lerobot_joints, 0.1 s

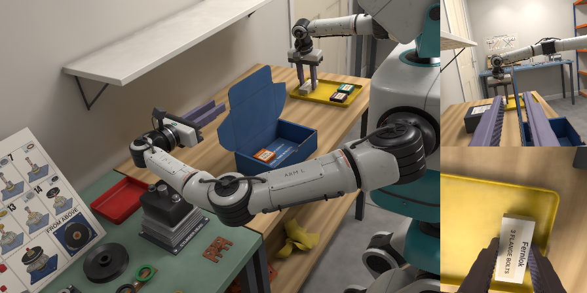R joints 90 46 -98 51 -95 84 -83, 582 -483 24, 0 -17 -99, 100 0 1, 41. L joints 76 42 -72 55 -13 85 -89, 556 136 255, -12 -99 0, -99 12 1, 29. Torso joints 291. Base. Camera -83 849 761, 56 -61 -56, -79 -59 -15
{"right_j1.pos": 89.6, "right_j2.pos": 45.5, "right_j3.pos": -97.6, "right_j4.pos": 51.4, "right_j5.pos": -95.1, "right_j6.pos": 84.4, "right_j7.pos": -83.1, "right_grip.pos": 32, "left_j1.pos": 75.5, "left_j2.pos": 41.6, "left_j3.pos": -72.5, "left_j4.pos": 54.6, "left_j5.pos": -13.1, "left_j6.pos": 85.3, "left_j7.pos": -89.4, "left_grip.pos": 23, "t1.pos": 290.9, "forward.pos": 0.0, "left.pos": 0.0, "turn_left.pos": 0.0}

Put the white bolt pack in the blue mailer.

{"right_j1.pos": 92.7, "right_j2.pos": 47.7, "right_j3.pos": -97.2, "right_j4.pos": 57.6, "right_j5.pos": -95.4, "right_j6.pos": 88.0, "right_j7.pos": -79.6, "right_grip.pos": 30, "left_j1.pos": 75.5, "left_j2.pos": 41.6, "left_j3.pos": -72.5, "left_j4.pos": 54.7, "left_j5.pos": -13.1, "left_j6.pos": 85.3, "left_j7.pos": -89.4, "left_grip.pos": 23, "t1.pos": 291.0, "forward.pos": 0.1, "left.pos": 0.0, "turn_left.pos": 0.0}
